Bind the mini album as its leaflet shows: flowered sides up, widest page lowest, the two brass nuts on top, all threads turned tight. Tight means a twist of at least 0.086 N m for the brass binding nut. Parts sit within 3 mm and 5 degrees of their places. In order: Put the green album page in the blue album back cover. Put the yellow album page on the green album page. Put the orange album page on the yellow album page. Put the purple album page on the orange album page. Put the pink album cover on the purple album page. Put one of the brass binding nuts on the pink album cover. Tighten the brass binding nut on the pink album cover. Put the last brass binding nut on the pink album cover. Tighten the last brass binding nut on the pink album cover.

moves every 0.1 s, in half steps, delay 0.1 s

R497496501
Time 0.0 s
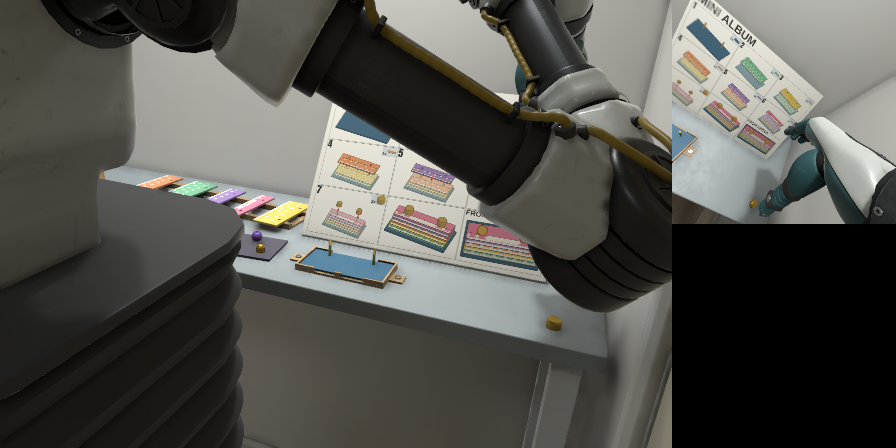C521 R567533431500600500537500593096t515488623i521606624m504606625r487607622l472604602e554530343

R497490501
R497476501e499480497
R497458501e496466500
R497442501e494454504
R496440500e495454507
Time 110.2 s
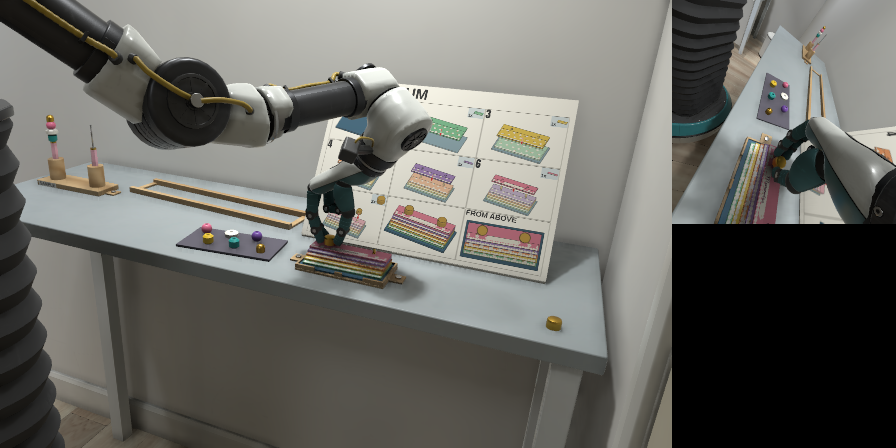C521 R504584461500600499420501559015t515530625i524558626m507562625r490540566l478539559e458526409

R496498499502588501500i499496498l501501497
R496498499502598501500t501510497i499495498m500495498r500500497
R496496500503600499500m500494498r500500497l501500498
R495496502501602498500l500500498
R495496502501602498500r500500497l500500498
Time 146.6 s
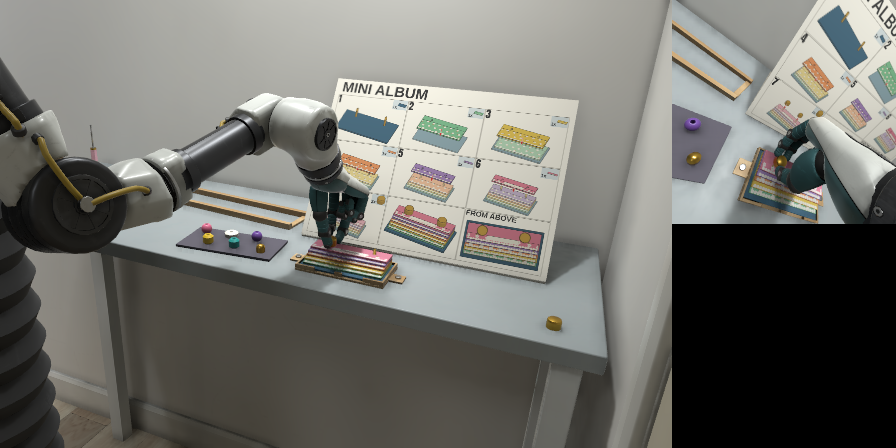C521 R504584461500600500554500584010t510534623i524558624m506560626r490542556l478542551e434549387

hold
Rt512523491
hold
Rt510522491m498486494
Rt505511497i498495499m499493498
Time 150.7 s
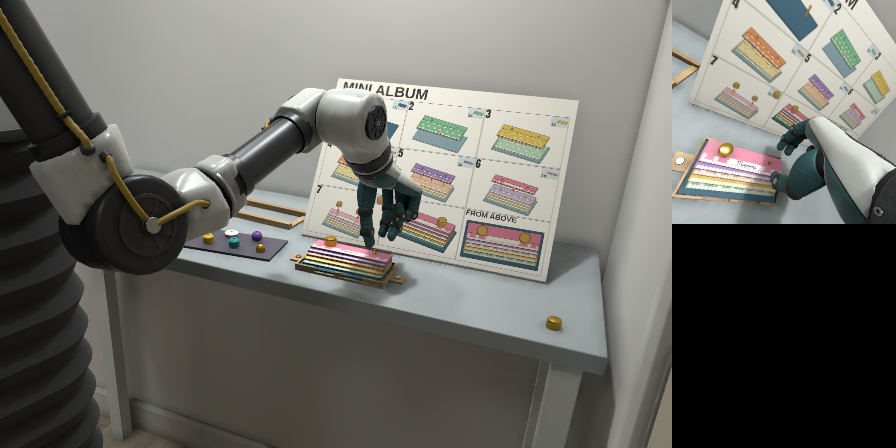C521 R522579453500600500561500579032t515523624i524570625m506571625r490540566l479539560e451549380

hold
hold
hold
hold
hold
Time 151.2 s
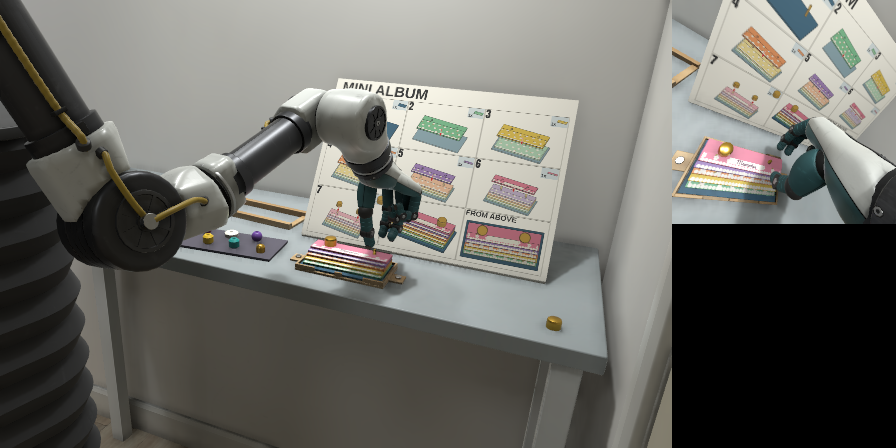C521 R523580453500600500561500579032t515523624i524570625m506571625r490540566l479539560e452548380

hold
R503496497500502500500
R524496481500508500500
R550494464500518500500
R574492447500526500500
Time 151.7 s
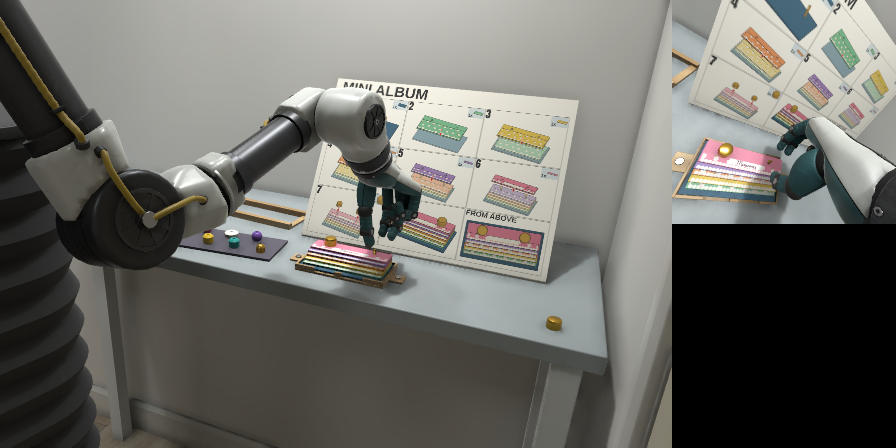C521 R524579452500600500563500578032t515523624i524570625m506571625r490540566l479539560e453548379

R588490439500530500500
R594490435500532500500
R599490433501534498500
R597492432501534498500
R594492433501534498500
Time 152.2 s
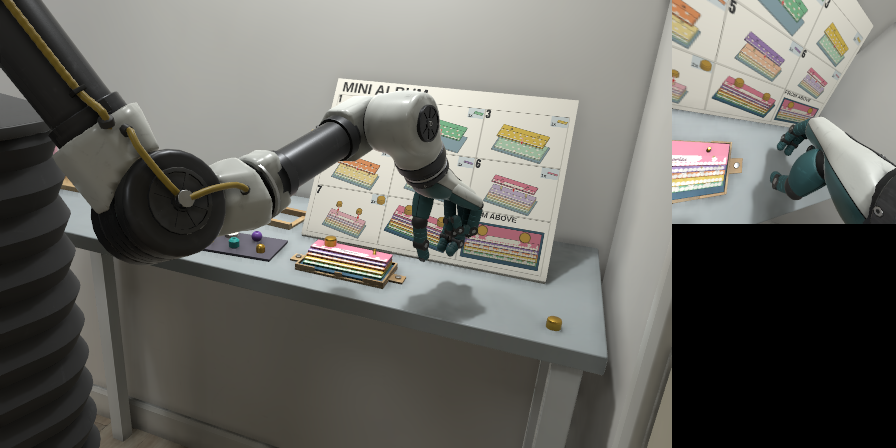C521 R548578436500600500582500558032t515523624i524570625m506571625r490540566l479539560e468540371

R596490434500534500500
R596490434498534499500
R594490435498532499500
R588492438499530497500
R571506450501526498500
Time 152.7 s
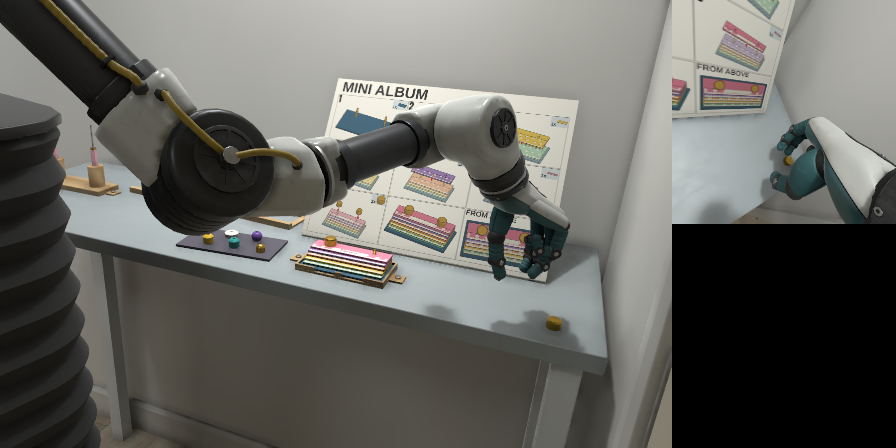C521 R569577421499600500594501535032t515523624i524570625m506571625r490540566l479539560e477532373

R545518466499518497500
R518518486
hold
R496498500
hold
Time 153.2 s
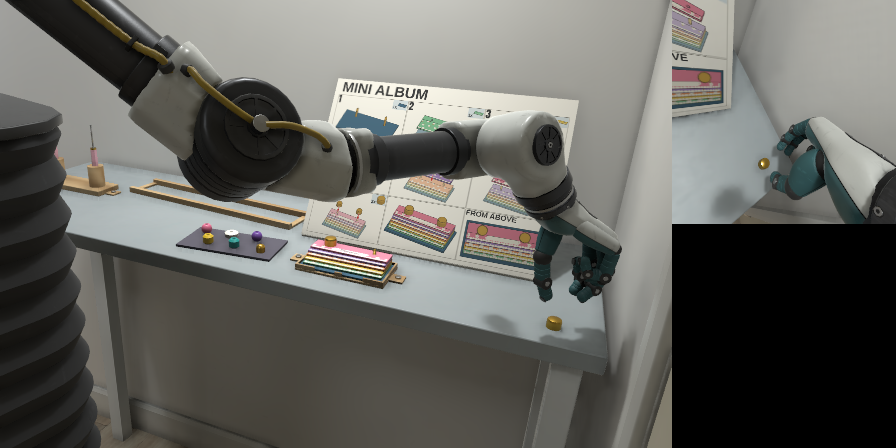C521 R580580413500600500597500523032t515523624i524570625m506571625r490540566l479539560e481527378

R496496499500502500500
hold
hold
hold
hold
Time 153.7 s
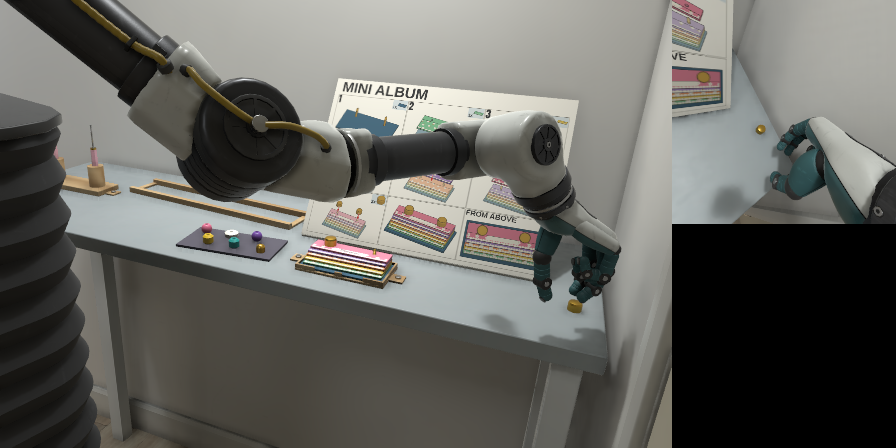C521 R580580413500600500598500522032t515523624i524570625m506571625r490540566l479539560e481527378

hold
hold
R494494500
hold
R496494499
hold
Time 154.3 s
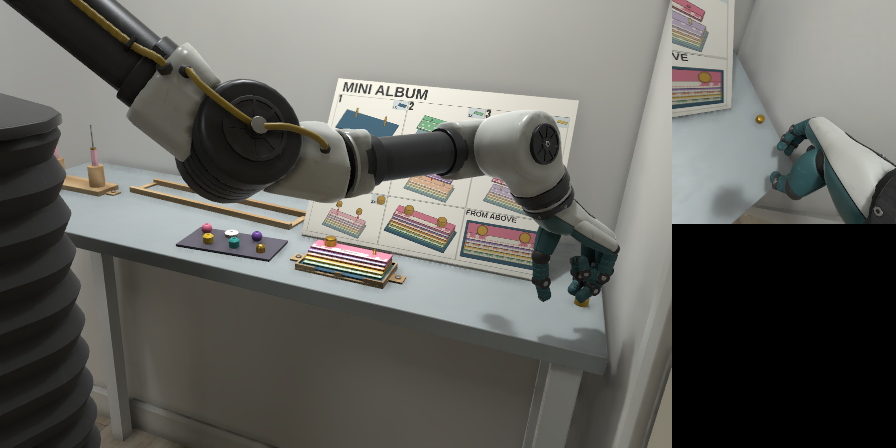C521 R580580413500600500598500522032t515523624i524570625m506571625r490540566l479539560e481527378

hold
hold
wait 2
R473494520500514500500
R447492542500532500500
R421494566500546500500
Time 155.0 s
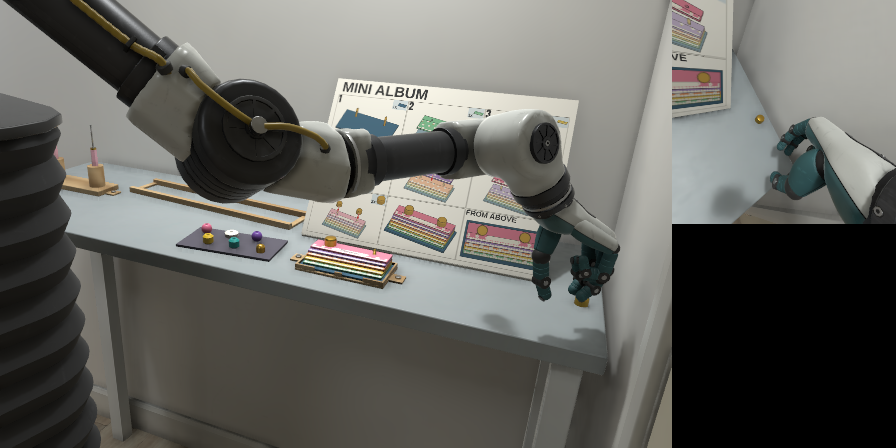C521 R578580415500600500599500517032t515523624i524570625m506571625r490540566l479539560e478530379

R411494575500556500500
R404496581500560500500
R408496578500560500500
R420496568500550500500
R437496553500540500500
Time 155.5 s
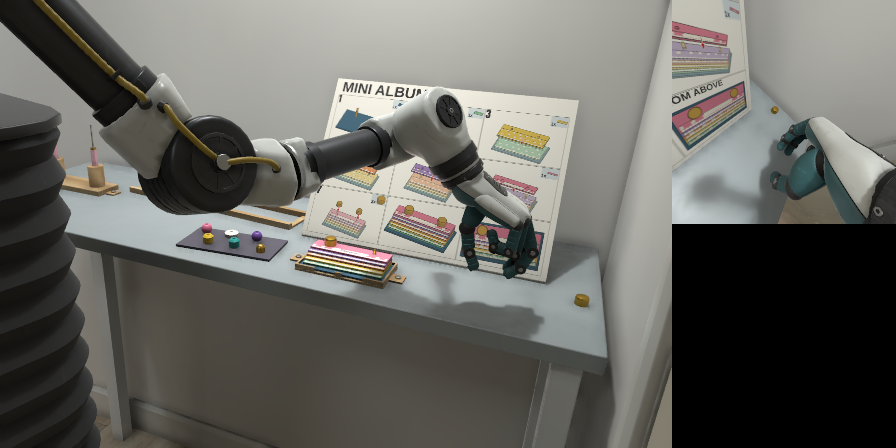C521 R559579432500600501597500475032t515523624i524570625m506571625r490540566l479539560e468537392

R461496530500524500500
hold
hold
hold
hold
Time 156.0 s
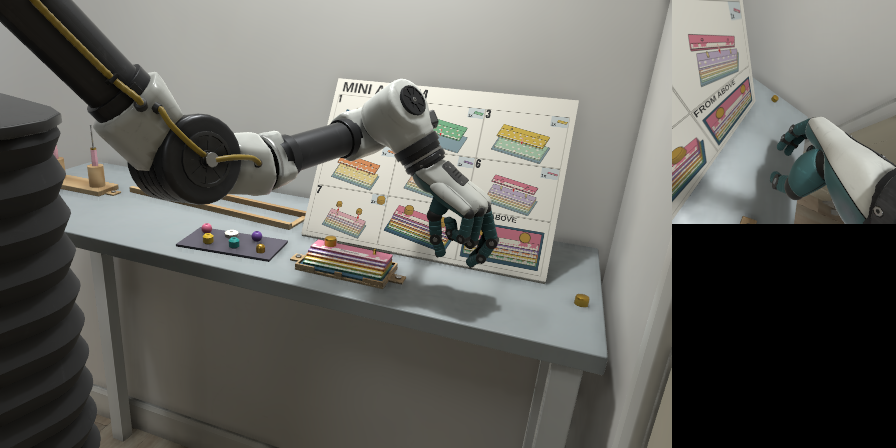C521 R551579439500600501590500457032t515523624i524570625m506571625r490540566l479539560e463538401

R497496501 B500499500
B502493502
B505481504
B509468507
R508502497499500502500 B513457509
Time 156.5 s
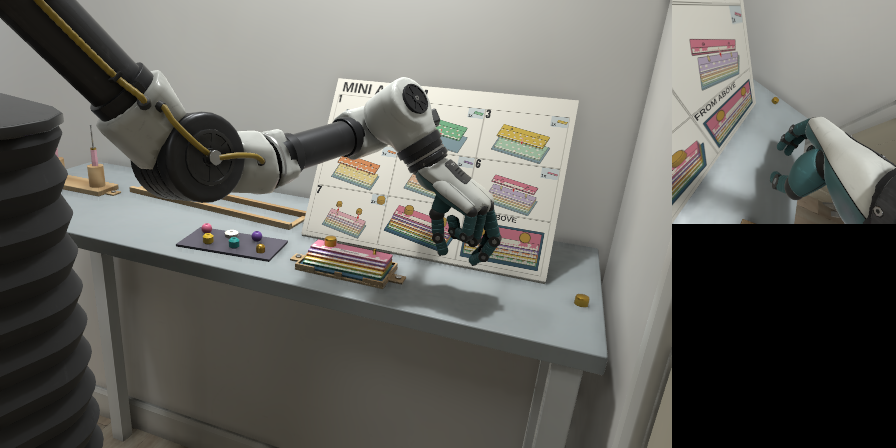C521 R552578439501600500591499458032t515523624i524570625m506571625r490540566l479539560e466538400

B515449511
B517444512
B517443512
R493494502 B516446511
B513453510
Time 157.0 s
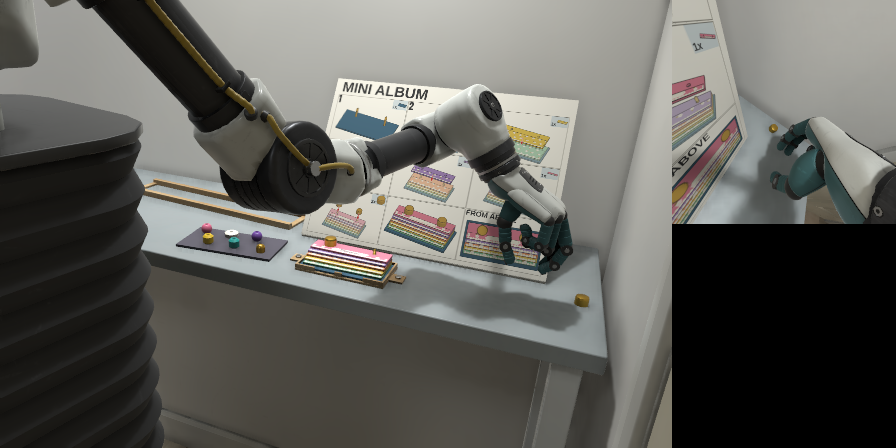C521 R578579436500600500592500462032t515523624i524570625m506571625r490540566l479539560e492537394

B511464508
B507475506
B503488503
hold
hold
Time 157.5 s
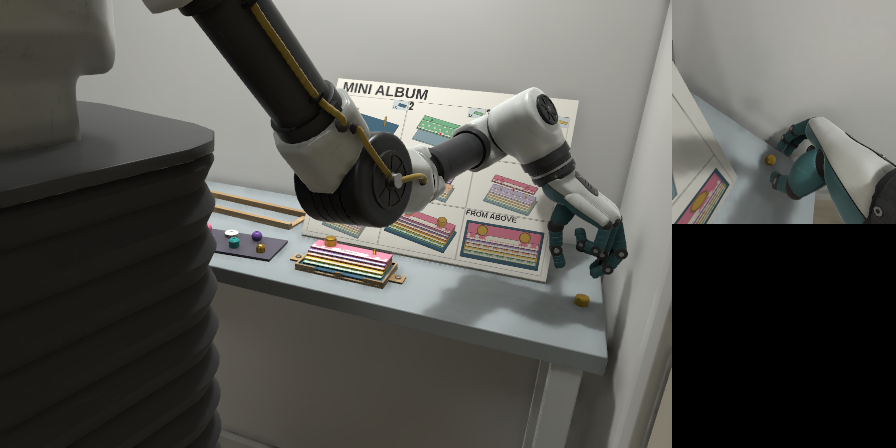C521 R594579435500600500593500464032t515523624i524570625m506571625r490540566l479539560e508538391

hold
hold
hold
hold
hold
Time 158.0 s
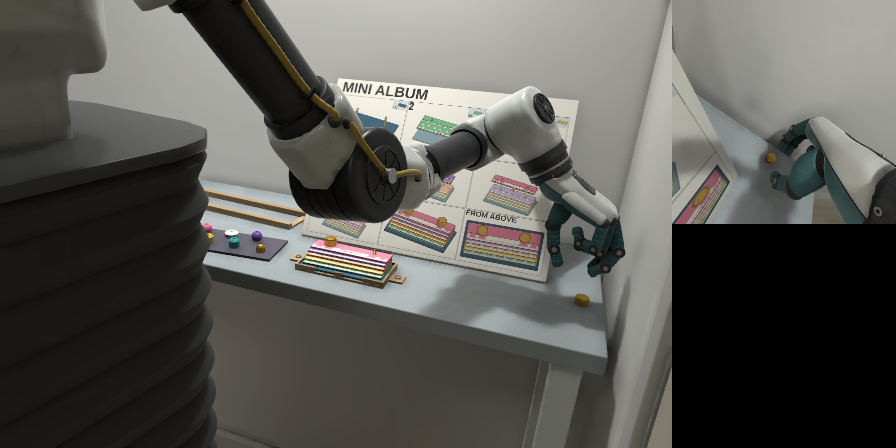C521 R593579435500600500593500464032t515523624i524570625m506571625r490540566l479539560e508537391

hold
hold
hold
hold
hold
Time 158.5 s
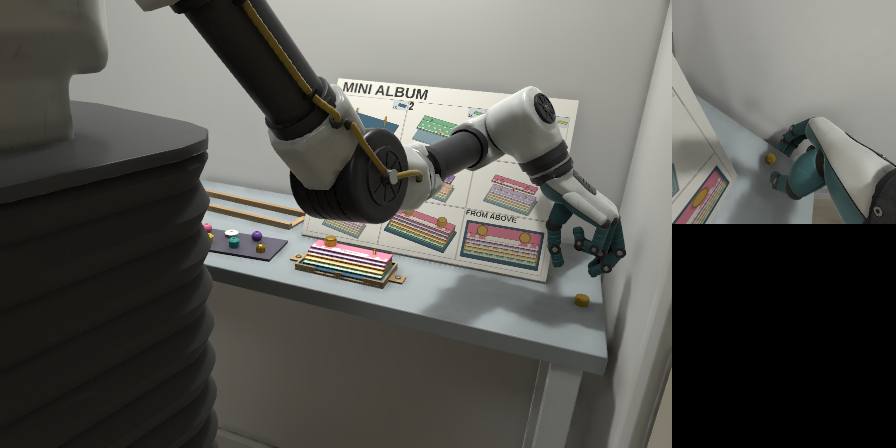C521 R593579435500600500593500464032t515523624i524570625m506571625r490540566l479539560e508537391

hold
hold
R507514494
R517534489
R520546488
R514542492
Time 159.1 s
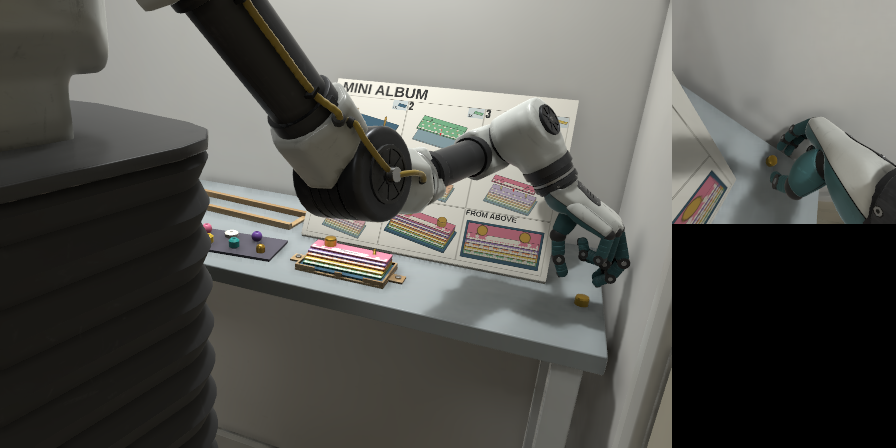C521 R595584433500600500593500464032t515523624i524570625m506570625r490540566l479539560e509537391

R507534494
R502528494500502500500
R502516494m500505501
Rm500506501
Rm500507501
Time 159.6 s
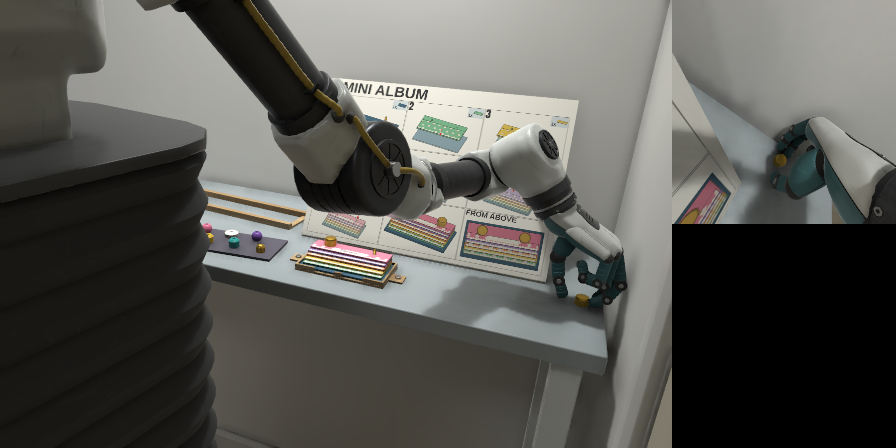C521 R596591433501600500593499463030t515523624i524570625m506567625r490540566l479539560e509536392

hold
Rm500508501
Rt500504500i500496500m500497500
Rm500496500
Ri500496500m500495500
Rt500503500i500496500m500496500
Rt500503500i500496500m500496500
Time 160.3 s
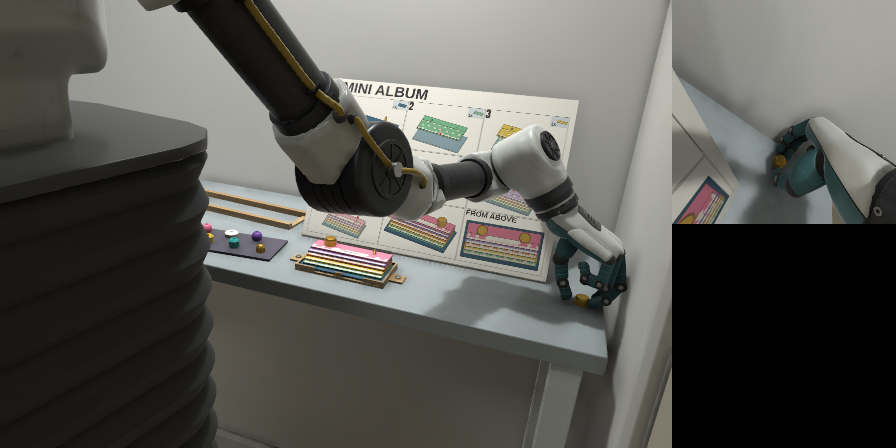C521 R597591433501600500593499463022t515527624i524567625m506562625r490540566l479539560e510536392

Ri500496500m500496500
Rt500503500i500496500m500496500
Rt500499500i500496500m500501500
Ri500496500m500501500
Ri500496500
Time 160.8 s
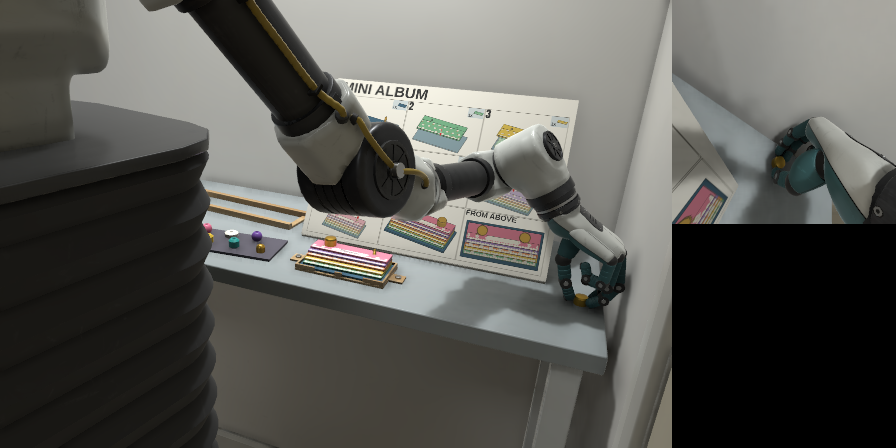C521 R597591433500600500593500463016t515528624i524560625m506559625r490540566l479539560e510536392

Ri500495500
Ri500499500
Rt500506499i499499499m500498499r500500499l500500499
Rt501507499m500497499r500500497l500500497
Ri500498499
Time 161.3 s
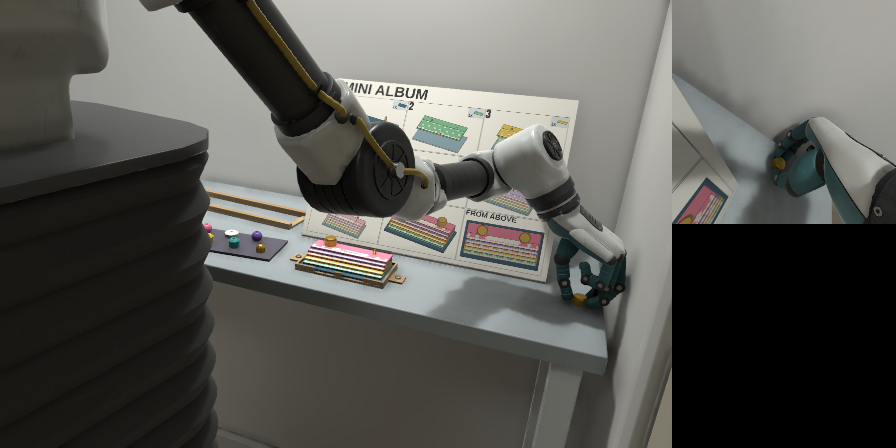C521 R597591433500600500593500463016t515528624i524558625m506559625r490540566l479539560e510536392

Rt501504499i500497499r500500497
Rt500505499i500496499m500497499r500500497l501501498
Rt500506499i499496499l501501498
Rt500507499m500497499r500500497l501501498
R498492499500498500500t501508498i499496499m500496499r500500497l500500498
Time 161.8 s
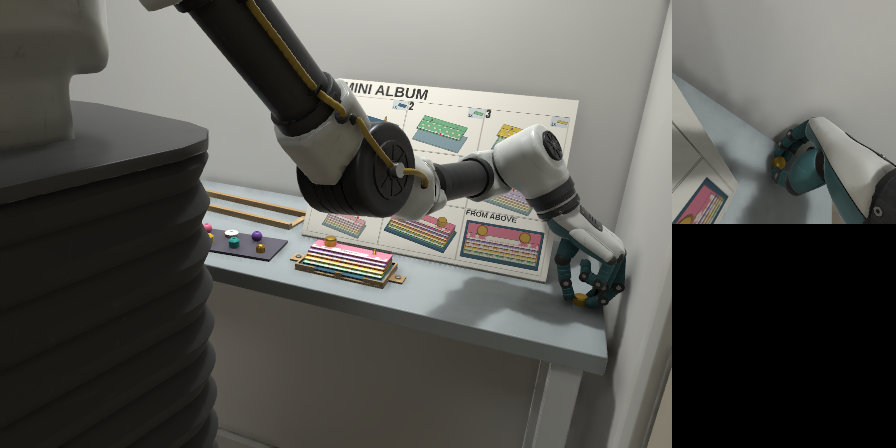C521 R597591433500600500593500463013t515529624i524558625m506558625r490540561l479540556e510536392

R498472499500492500500t501509498i499495499l500500498
R498452499500482500500r500501497l500500498
R496444499501464498500m499495498l500501498
R493448497500448500500t501509498i499495498
R489454496500438500500r499501499l500501499
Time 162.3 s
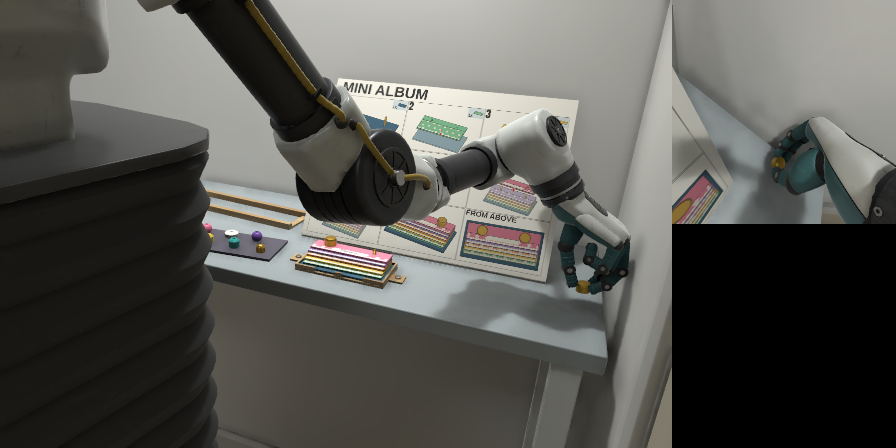C521 R597583433500600500598500479012t515530624i524557626m506558625r491541557l479540552e510539385

R487456495500436500500t501510497i499495498l500501499
R479462492500436500500t501511497r499501499
R474464490500436500500t501512497r500501499
R466472489500434500500i499495498m500495498
R462478487500434500500r500501499
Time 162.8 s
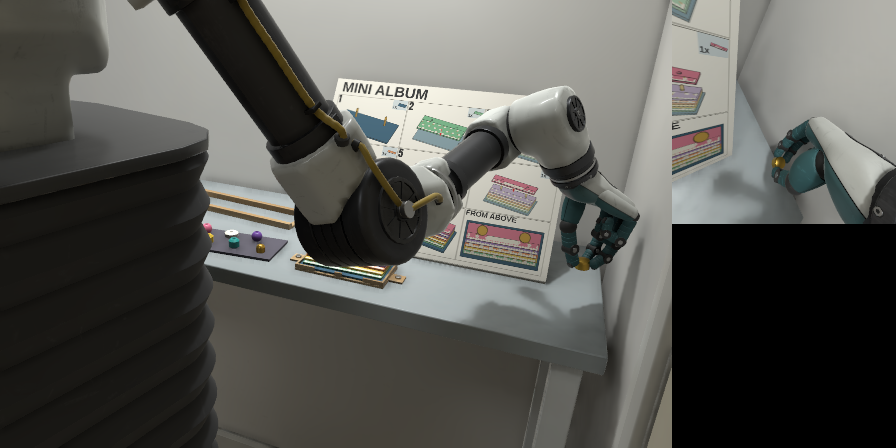C521 R593575431500600500596500527012t515530624i524557625m506557625r490542556l478542551e511542371

R460486487502436501500
R459490484502436501500
R459494484499438502500
R458496486499438502500
R459498490501436503500
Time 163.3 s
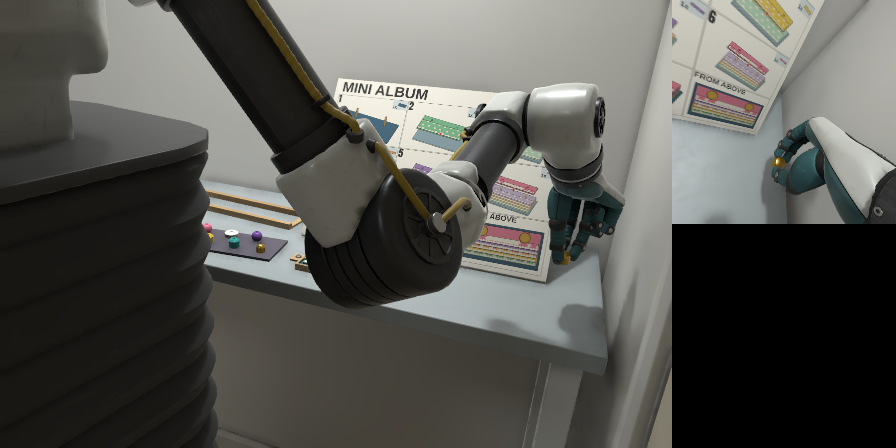C521 R584572428501600500568500574012t515530624i524557625m506557625r490543556l478542551e515539352

R456498492501436503500
R458496499500436500500
R459496506500436500500
R460498515499436502500
R464498522499436502500
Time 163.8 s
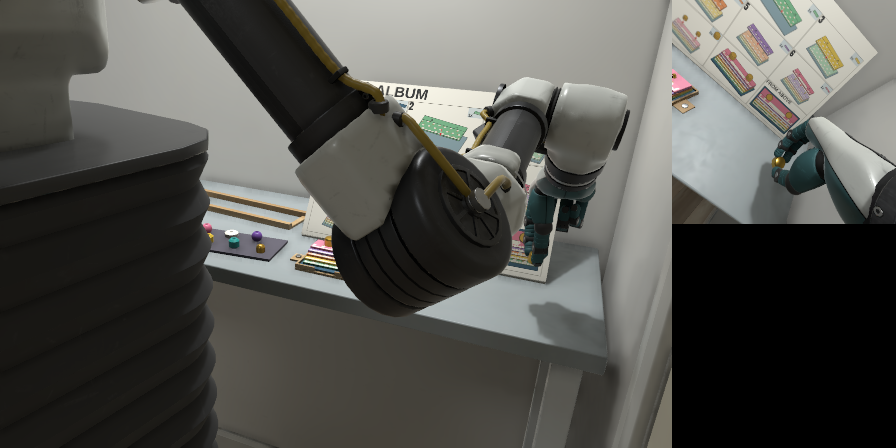C521 R573572427501600500515500599012t515530624i524557625m506557625r490543556l478542551e521532343

R470498529501436503500
R472496534502436501500
R476496536500436500500
R477496538500436500500
R480496540499436502500
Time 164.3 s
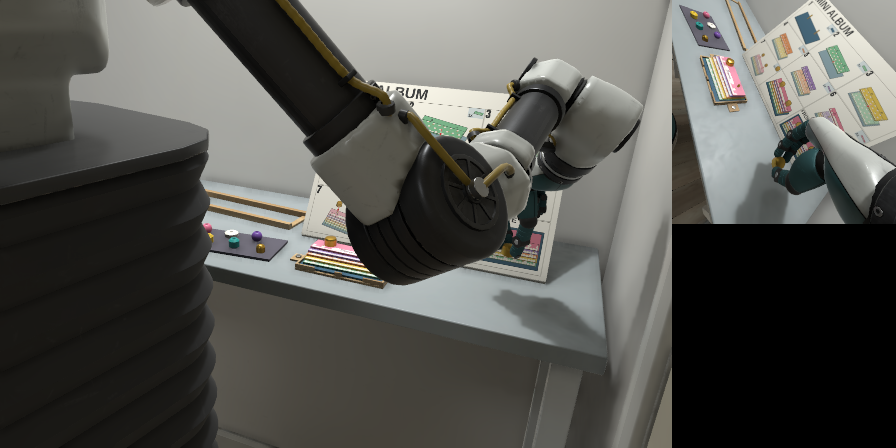C521 R567572434500600500467500594012t515530624i524557625m506557625r490543556l478542551e522533356

R482496540500436500500
R485496539498436499500
R487496540498436499500t500511497
R487496540500436500500
R488496536501442498500
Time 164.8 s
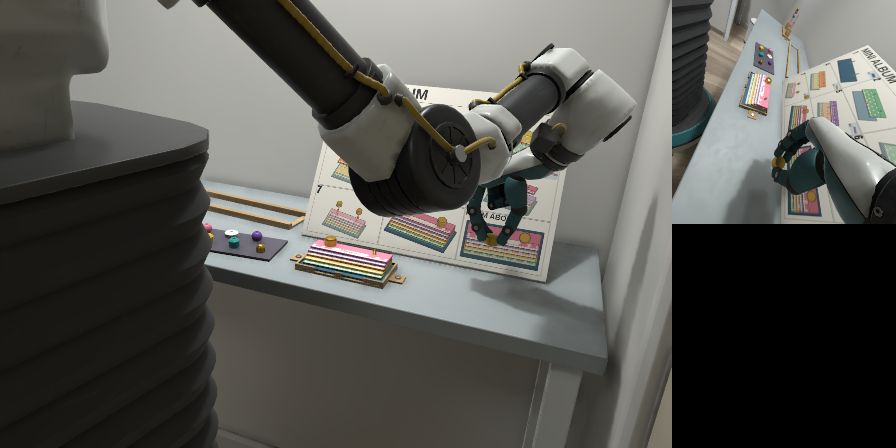C521 R563573444500600500423500563012t515530624i524557625m506557625r490543556l478542551e523529382

R491494522501462498500
R495494509
R496496499498496499500
hold
hold
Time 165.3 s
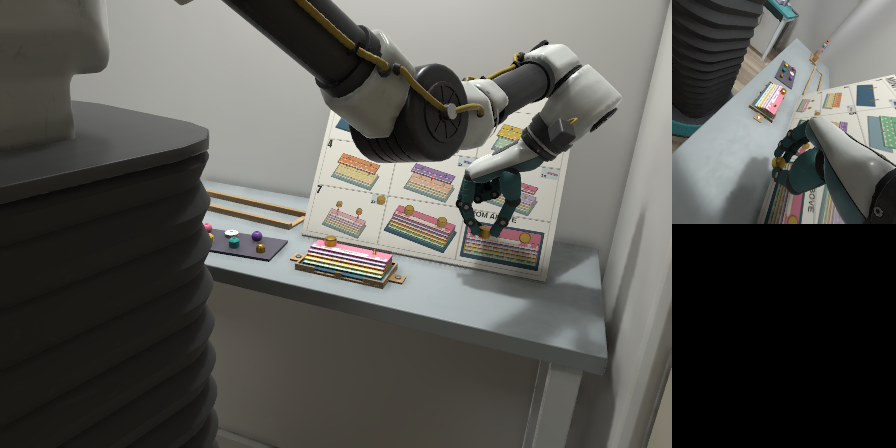C521 R562572449500600500408500539012t515530624i524557625m506557625r490543556l478542551e522522396

hold
B499503499
B497511497
B494523495
B490535493
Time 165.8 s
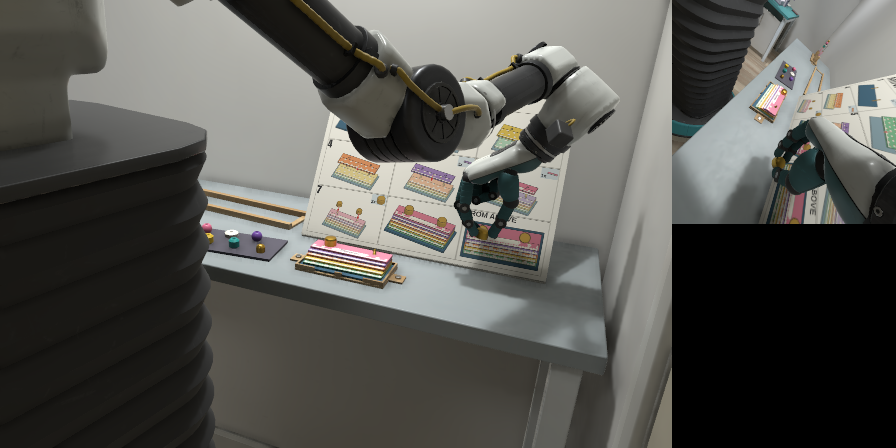C521 R560573449499600500408500540012t515530624i524557625m506557625r490543556l478542551e521522397

B488545490
B486551488
B485554488
B485553488
B487550489
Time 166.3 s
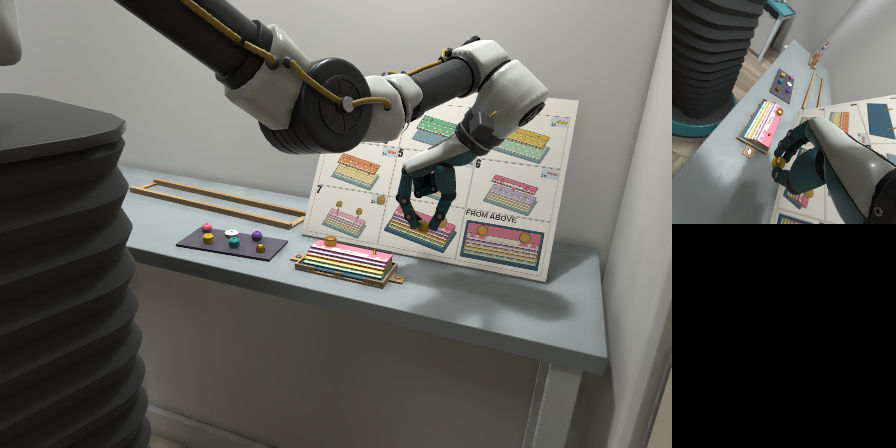C521 R537572452500600500410500543012t515530624i524557625m506557625r490543556l478542551e498522401

R503498497 B488543490
B491534492
B494522495
hold
hold
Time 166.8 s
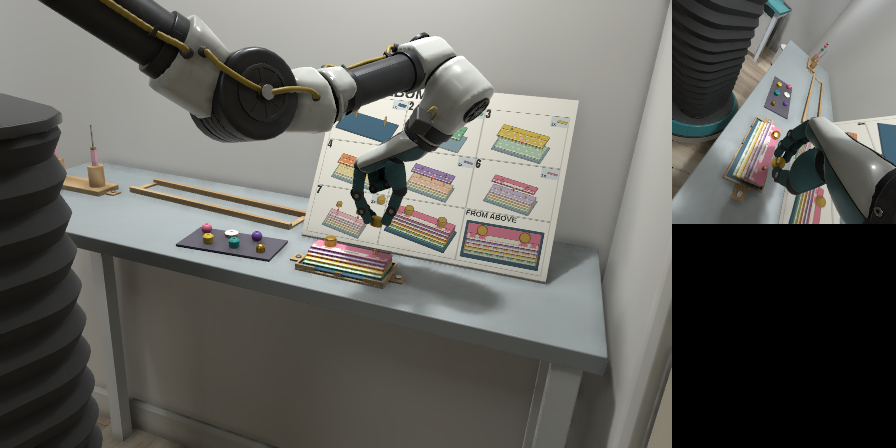C521 R521572455500600500411500545012t515530624i524557625m506557625r490543556l478542551e480522405

hold
hold
hold
hold
Rt500512497i499496499
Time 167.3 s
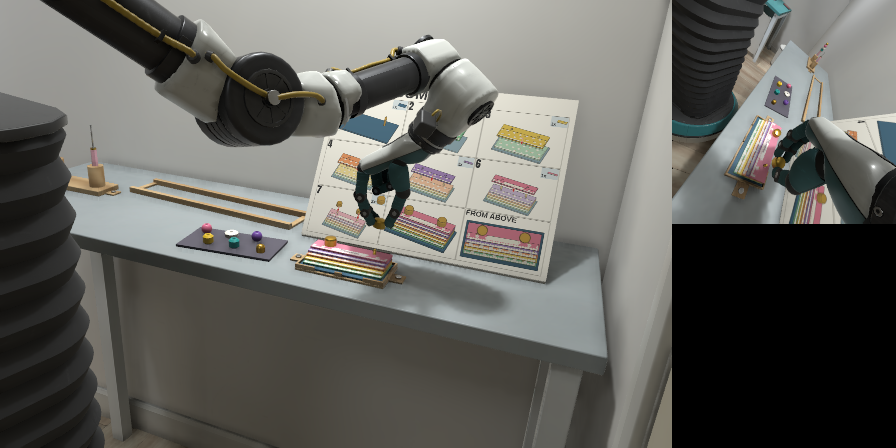C521 R522572454500600500411500545012t515530624i524557625m506557625r490543556l478542551e479522405

hold
hold
hold
hold
R494510498
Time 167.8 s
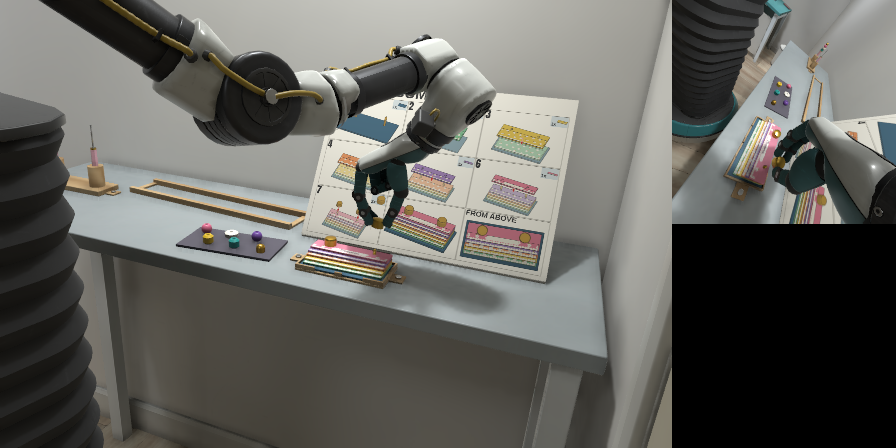C521 R522572454500600500411500545012t514531624i524558625m506558625r490543556l478542551e479522405

R494522498
R494520498
hold
hold
hold
R496496499
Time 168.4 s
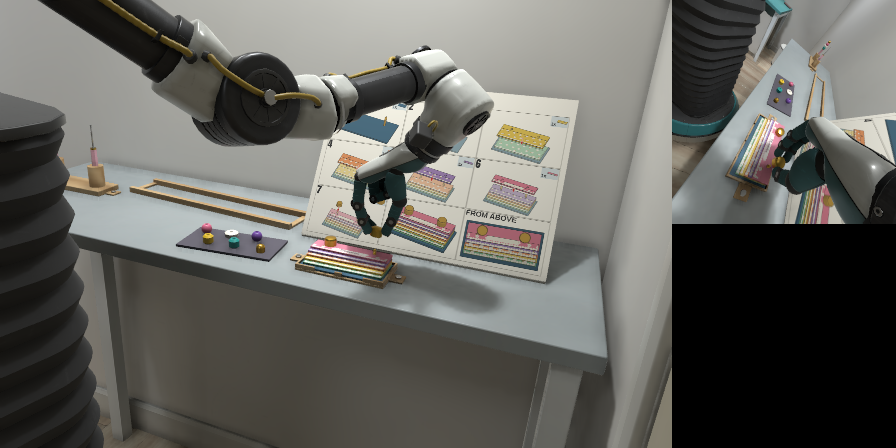C521 R522576454500600500411500545012t514531624i524558625m506558625r490543556l478542551e479522406

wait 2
R496506500
R496518500
R496522500
R496518500
R497512501
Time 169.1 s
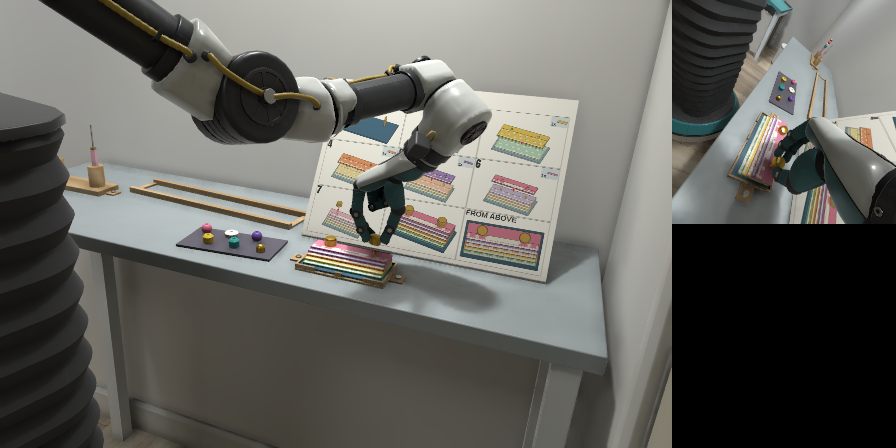C521 R522580454500600500411500545012t514531624i524558625m506558625r490543556l478542551e478522406

R498508499
R498504499501500498500
R496504499
R496504499
R496504499
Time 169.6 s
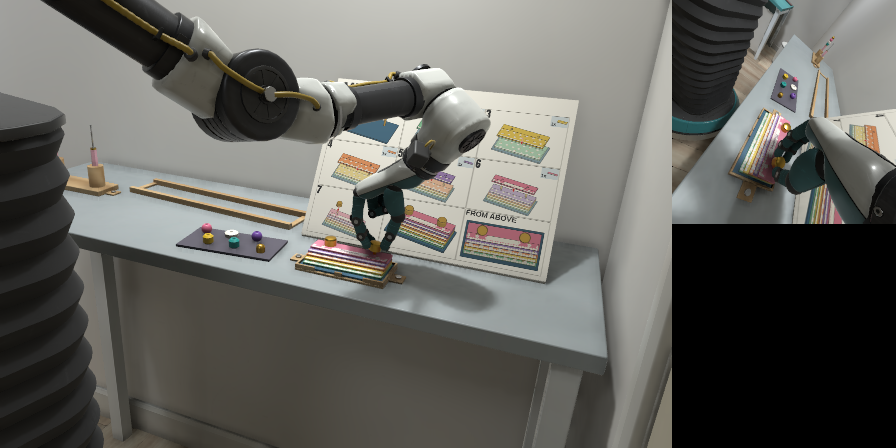C521 R522583454500600500411500545012t514531624i524558625m506558625r490543556l478542551e478521407

R496500500
R496500500t501511497m500494497
hold
hold
hold
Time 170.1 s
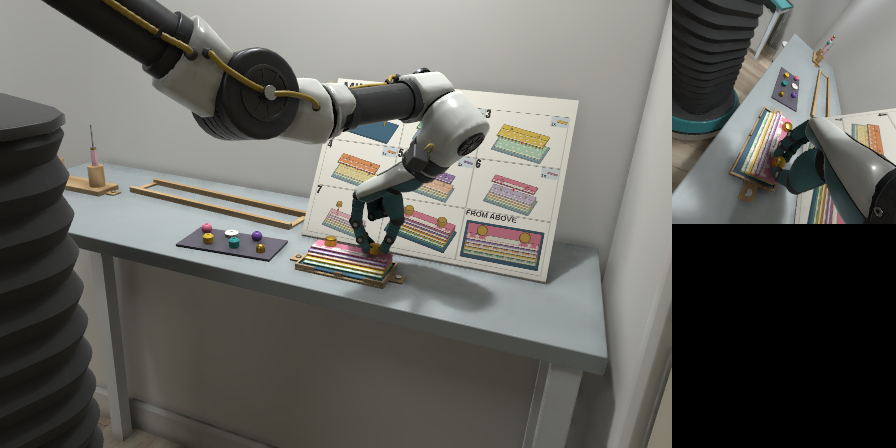C521 R522584454501600500411501545012t515531624i524558626m506558625r490543556l478542551e478521408

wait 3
R496498499500514500500
R498498499500530500500
R498498499502548501500
R498498499502564501500
R498498499500580500500
R498498499500592500500
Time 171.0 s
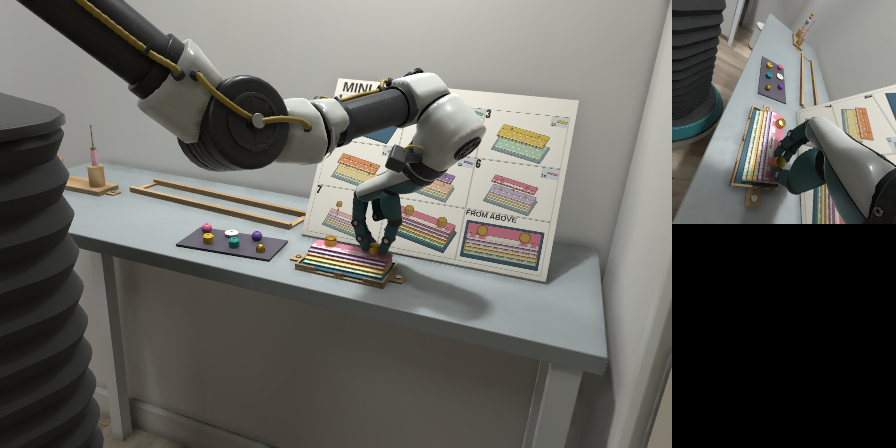C521 R522584455500600500427500569012t515531624i524558626m506558625r490543556l478542551e476529398

R498498499502598501500
R499498497503600499500
R499498497503600499500
R498498499500602500500
R498498499500600500500
